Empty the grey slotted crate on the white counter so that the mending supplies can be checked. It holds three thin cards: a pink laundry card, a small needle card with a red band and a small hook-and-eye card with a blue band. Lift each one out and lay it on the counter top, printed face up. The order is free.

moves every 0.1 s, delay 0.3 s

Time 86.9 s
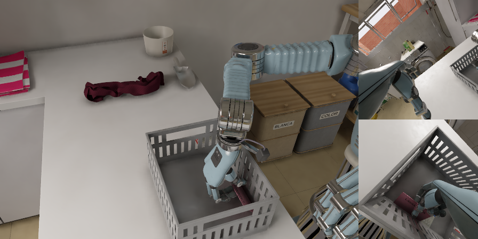C540 R537663375567571521432570480024t516569627i526609627m507609627r491563572l480561563e549609447 L563587310500600500595500530108t516477626i525345627m506345627r489344622l472344603e652577279

hold
hold
Rt500502501i500495500m500495500
Rt500505499
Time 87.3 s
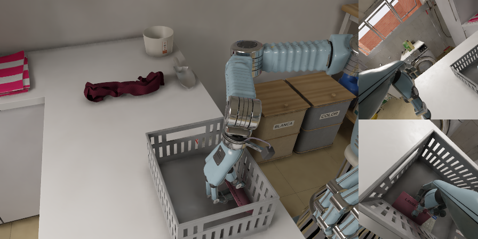C540 R537664375564574519429567479024t516569627i526609627m507609627r491563572l480561563e550609450 L563587309500600500595500530108t516477626i525345627m506345627r489344622l472344603e652577279

Rt500505499i500495500m500495500
Ri500495500m500495500
Rt500501500i500495500m500495500
Ri500495500m500495500
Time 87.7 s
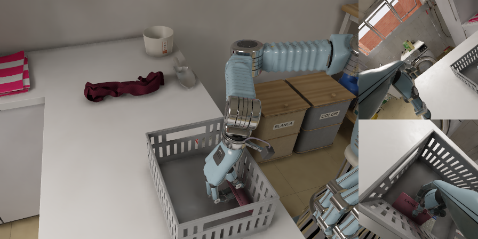C540 R537664375564574519429567479015t516573626i526605627m507604627r491563572l480561563e550609450 L563587309500600500595500530108t516477626i525345627m506345627r489344622l472344603e652577279

Rt500504499i500495500m500495500
Rt500505500i500495500m500496500
Ri500495500m500496500
hold
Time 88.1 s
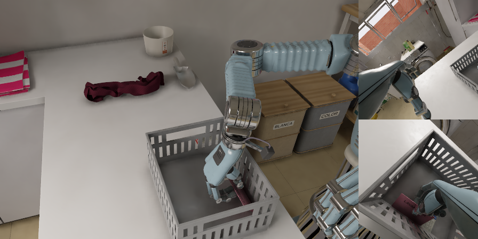C540 R537664375564574519429567479004t517577626i526597627m507597627r491563572l480561563e550609450 L563587309500600500595500530108t516477626i525345627m506345627r489344622l472344603e652577279

Rt500494501i499500500m500500499
Rt500497500i499499499m500499499r500500497l500500498
Rt500502499i499497499m500497499r500499496l501500496
Rt501510496i499494499m500494499
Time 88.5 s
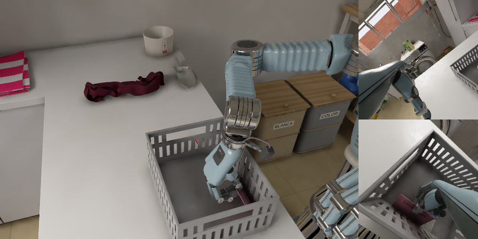C540 R537664375564574519429567479001t516577627i526594627m507595627r491563572l480561563e550609450 L563587310500600500595500530108t516477626i525345627m506345627r489344622l472344603e652577279

Ri499492499m500493499r500500496l501500496
Rr500500496l501500497
Rt500506498r500500496l500500497
Rm499495498r499500496l500500497
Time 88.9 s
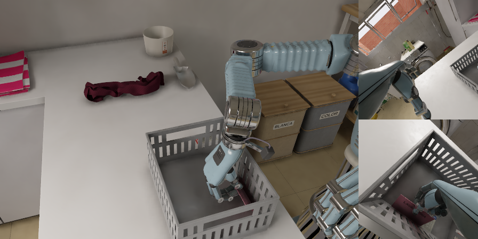C540 R537664375564574519429567479000t517578625i525592627m507592627r491563567l480561558e550609450 L563587309500600500595500530108t516477626i525345627m506345627r489344622l472344603e652577279

Rr499500496l500500497
hold
Rt501507498r500501497l500501497
R500497500
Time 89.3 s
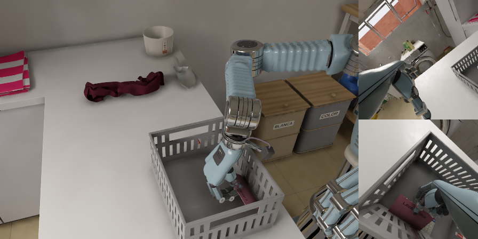C540 R537664375564574519429567479000t516577625i526590627m507591627r490562562l479561554e550609450 L563587309500600500595500530108t516477626i525345627m506345627r489344622l472344603e652577279

R497486499
R493473498r499502498
R493464498
R494460499
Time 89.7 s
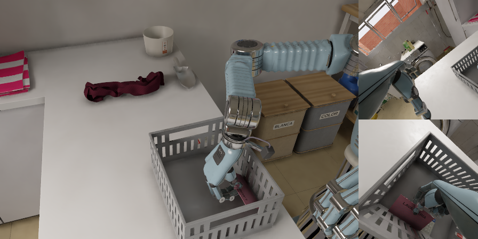C540 R536661375564574519429567479000t516577625i526590627m507591627r491563559l478562551e549607449 L563588310500600500595500530108t516477626i525345627m506345627r489344622l472344603e652577279

R495455499
R496452499e501470493
R497452502e503464497
R496457507e504467500
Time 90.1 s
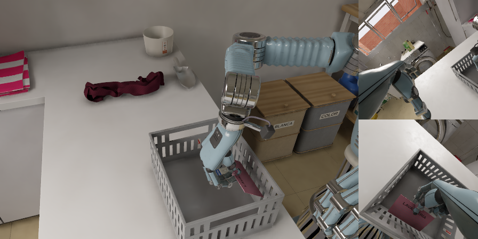C540 R533643374564574519429567479000t516577625i526590627m507591627r490564558l478562551e549599446 L563587310500600500595500530108t516477626i525345627m506345627r489344622l472344603e652577279

R494468518e505474511
R492479530501499499500e506480522
R490489541
R489497547500500499500
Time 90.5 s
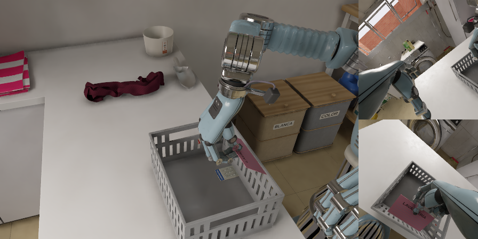C540 R531625378564574519429567479000t516577625i526590627m507591627r490564558l478562551e551585448 L563588309500600500595500530108t516477626i525345627m506345627r489344622l472344603e652577279

R489500550500500498500
R489500550
R489500549501500499500
R488500549501500499500
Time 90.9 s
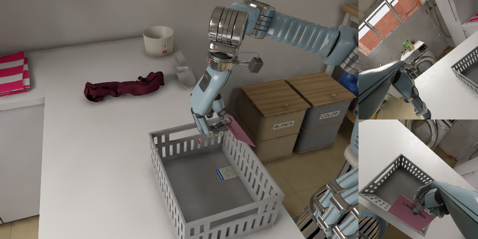C540 R526622398566573519430568478000t516577625i526590627m507591627r490564558l478562551e554583463 L563587310500600500595500530108t516477626i525345627m506345627r489344622l472344603e652577279

R488500550
R489500550501500499500e514498526
R489500550e514496523
R489502548501499499500
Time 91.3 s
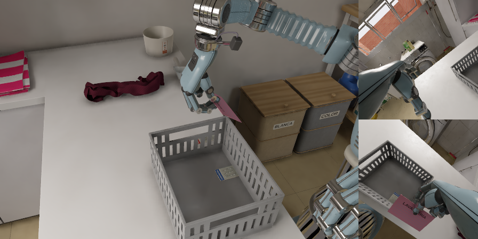C540 R521622420566572520431569478000t516577625i526590627m507591627r490564558l478562551e559585478 L563587309500600500595500530108t516477626i525345627m506345627r489344622l472344603e652577279

R490509544
R491517540501500499500
R493528534t502506498i498494497m499494497
R494537529
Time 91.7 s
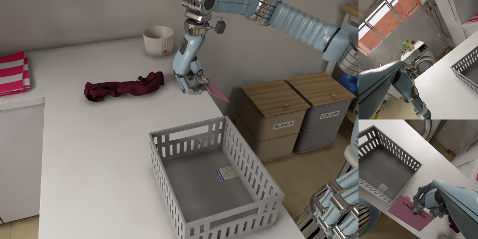C540 R516624441568571521433571478000t516577625i526590627m507591627r490564558l478562551e565585487 L563587310500600500595500530108t516477626i525345627m506345627r489344622l472344603e652577279

R494542526
R495543524
R495542522
R496539521
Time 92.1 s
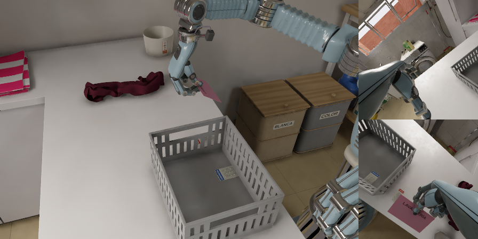C540 R513640455568570521433571479000t517576625i525590627m506590626r490564558l478562551e569590494 L563587310500600500595500530108t516477626i525345627m506345627r489344622l472344603e652577279

R497533516
R498527510
R500523504
R500518500
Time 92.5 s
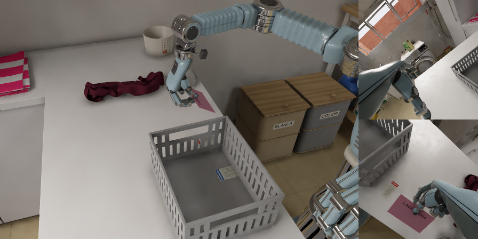C540 R511658465568570521433572479000t517576625i525590627m506590626r490564558l478562551e571596497 L563587310500600500595500530108t516477626i525345627m506345627r489344622l472344603e652577279

R500509499
R500502500
R501500500
hold
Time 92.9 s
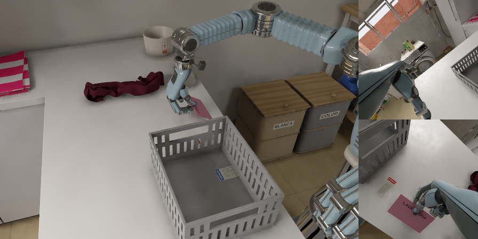C540 R511665465568570521433571479000t517576625i525590627m506590626r490564558l478562551e571599497 L563587310500600500595500530108t516477626i525345627m506345627r489344622l472344603e652577279

Rt500505500i499496498m500496498
Rt500502501i500499500m500499500
Rt500499500i500501500m500501500
Rt500497500i500503500m500503500
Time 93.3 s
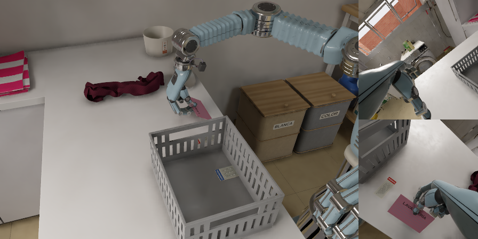C540 R511665465568570521433571479000t517576625i525590627m507590626r490564558l478562551e571599497 L563587310500600500595500530108t516477626i525345627m506345627r489344622l472344603e652577279

Rt500495500i500505500m500505500
Rt500488501i500517500m500518500r500501504l501498504
Ri501516500m500515500r500499505l501499504
Rt500495500i500511500m500510500r500499509l501499507
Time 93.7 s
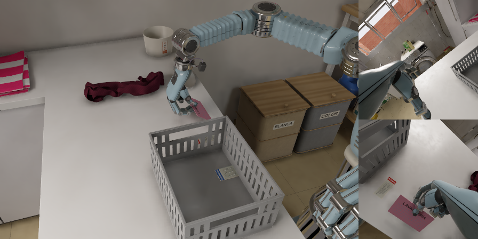C540 R511665465568570521433571479007t516571626i526595627m507595627r490564558l478562551e571598497 L563587310500600500595500530108t516477626i525345627m506345627r489344622l472344603e652577279

Rt500502499r500500506
Rt500505499r500501505l501501504
R500500500r500500503l501500502
R499501500499500501500r500500503l501500502
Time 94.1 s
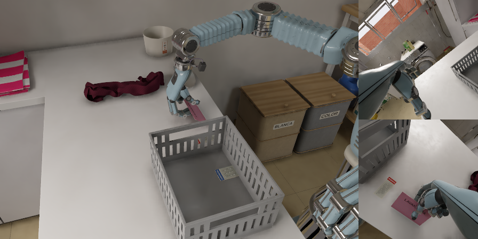C540 R511665465568570521433571479027t517565627i526609627m507609627r490563566l479561559e571598497 L563587310500600500595500530108t516477626i525345627m506345627r489344622l472344603e652577279

R499501500499500503500l501500502
R499502500498500506500r500500502
R498504500497500509500r500499502l501500501
R498506499497500511500
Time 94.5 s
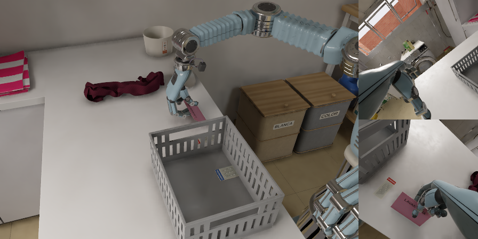C540 R510665465567572521432570479023t517569626i526609627m507609627r490564570l479561562e572598498 L563587310500600500595500530108t516477626i525345627m506345627r489344622l472344603e652577279

R498506499496500513500
R500507500495500513500
R500507500496500513500
R494505498496500511500
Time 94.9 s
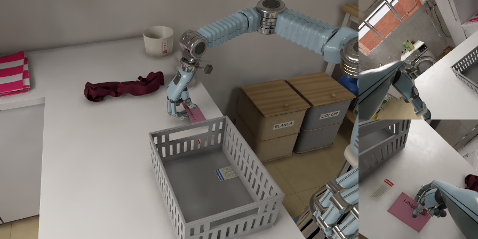C540 R508669464552584516420554475023t517569626i526609627m507609627r491563572l479561563e578597503 L563587310500600500595499530108t516477626i525345627m506345627r489344622l472344603e652577279

R489503496497500509500
R485500495498501506500
R485495495499500503500
R488479497
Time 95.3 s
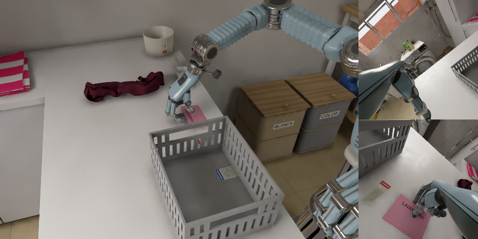C540 R505671463538592512413540473023t517569626i526609627m507609627r491563572l479561563e582596507 L563587310500600500595500530108t516477626i525345627m506345627r489344622l472344603e652577279

R492463498
R496453499
R498451499
R499449499e502483498
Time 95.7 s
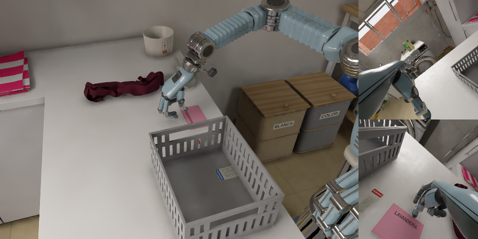C540 R500662462536592511412538472023t517569626i526609627m507609627r491563572l479561563e580595505 L563587310500600500595500530108t516477626i525345627m506345627r489344622l472344603e652577279

R500449498
R502456492500499500500
R504466483500497499500
R506479470500494499500
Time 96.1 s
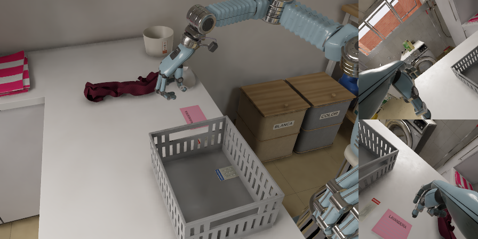C540 R499637461536593511412538472023t517569626i526609627m507609627r491563572l479561563e581588504 L563587310500600500595500530108t516477626i525345627m506345627r489344622l472344603e652577279

R509490458501491499500
R511498451501490498500
R511501449501490498500
R512502448500489499500
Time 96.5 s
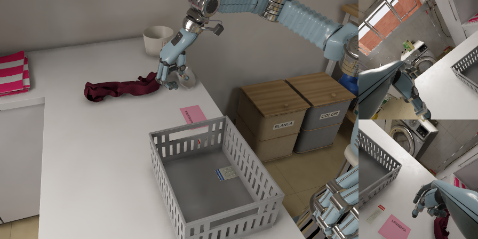C540 R502630449536592515415539465023t517569626i526609627m507609627r491563572l479561563e576588500 L563587310500600500595500530108t516477626i525345627m506345627r489344622l472344603e652577279

R512502448500489499500e480502478
R512501448500489499500
R512501448500489499500
R512502449501490498500
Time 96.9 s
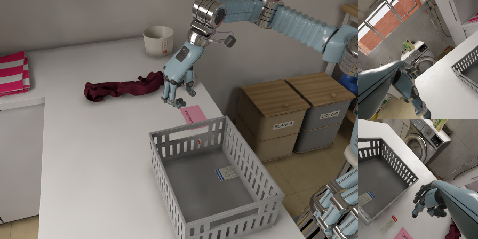C540 R508630423534591523424541450023t517569626i526609627m507609627r491563572l479561563e567590491 L563587310500600500595500530108t516477626i525345627m506345627r489344622l472344603e652577279

R512502449501490498500
R512502448500489499500
R511502452500490499500
R507501471500494500500e493497480
